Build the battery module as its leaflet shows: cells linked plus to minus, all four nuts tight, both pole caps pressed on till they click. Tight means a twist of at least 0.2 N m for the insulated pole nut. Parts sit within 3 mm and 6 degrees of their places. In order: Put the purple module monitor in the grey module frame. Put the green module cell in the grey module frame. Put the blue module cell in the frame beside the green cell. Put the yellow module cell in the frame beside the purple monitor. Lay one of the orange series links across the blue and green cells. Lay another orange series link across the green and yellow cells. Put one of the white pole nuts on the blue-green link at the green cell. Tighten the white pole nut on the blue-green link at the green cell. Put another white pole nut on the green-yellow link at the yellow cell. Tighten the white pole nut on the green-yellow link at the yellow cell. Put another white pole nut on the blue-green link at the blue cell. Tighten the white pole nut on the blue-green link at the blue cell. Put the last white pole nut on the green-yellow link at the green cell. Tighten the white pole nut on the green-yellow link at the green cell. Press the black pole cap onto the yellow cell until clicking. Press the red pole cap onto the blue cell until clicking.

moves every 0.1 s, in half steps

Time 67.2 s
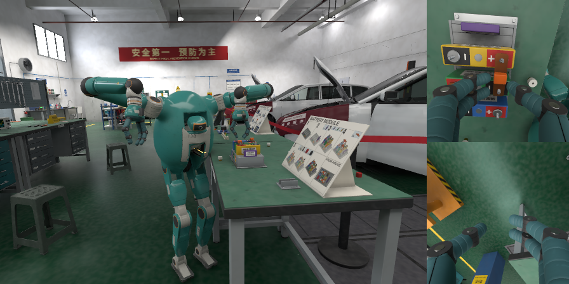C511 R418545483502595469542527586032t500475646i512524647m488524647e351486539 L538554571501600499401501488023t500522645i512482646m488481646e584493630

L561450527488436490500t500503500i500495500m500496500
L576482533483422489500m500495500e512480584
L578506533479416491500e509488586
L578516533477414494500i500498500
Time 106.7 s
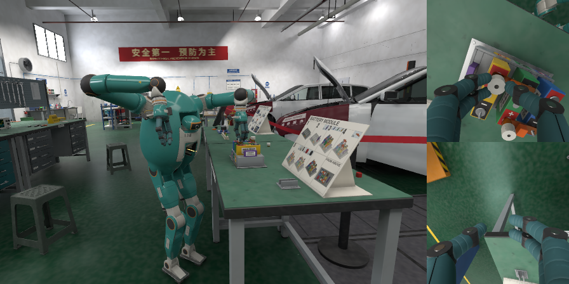C511 R450545479513595471511527595032t500475646i512524647m488524647e369486509 L538559564500600500466500594018t500518645i512483646m488483646e552503637

L500494500500520500500t500502500i500498500m500498500
L497494499502430499500t500503500i500497500m500497500
L497498499503390501500
L499502498501384502500t500501500
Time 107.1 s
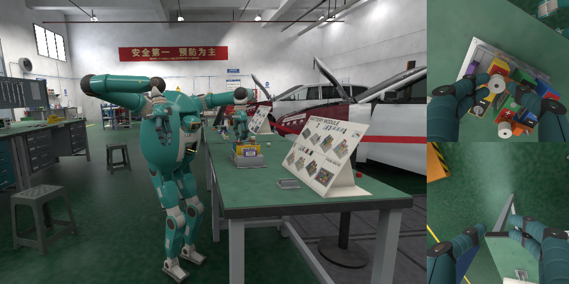C511 R450545479513595471511527595032t500475646i512524647m488524647e369486509 L537558564500600500441500581024t500521645i512480646m488480646e552502637

L499502498502384499500
L499500498502384499500t500501500i500499500m500499500
L499500498502384499500i500499500
L500500500500382500500m500498500
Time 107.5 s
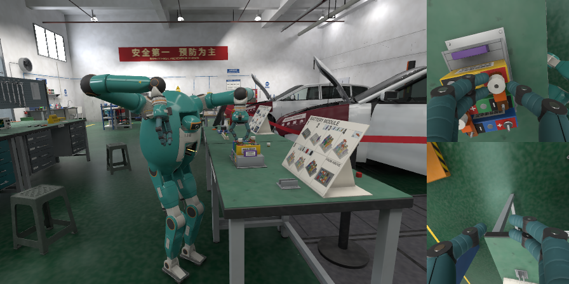C511 R450545479513595471511527595032t500475646i512524647m488524647e369486509 L537558564500600500400500506026t500522645i512479646m488479646e552500637

L501500497500382500500t500501500i500499500e498486501
L501500497503384501500
L501500497503384501500
L502500499502384499500
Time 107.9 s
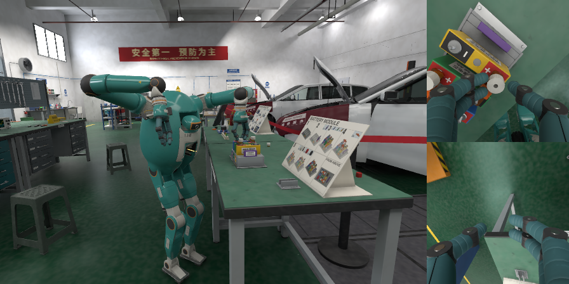C511 R450545479513595471511527595032t500475646i512524647m488524647e369486509 L537558563500600500432500427028t500523645i512478647m488478646e551498636

L502500499502382499500
L502500499500384500500
L502500499500384500500
L503500501503384501500
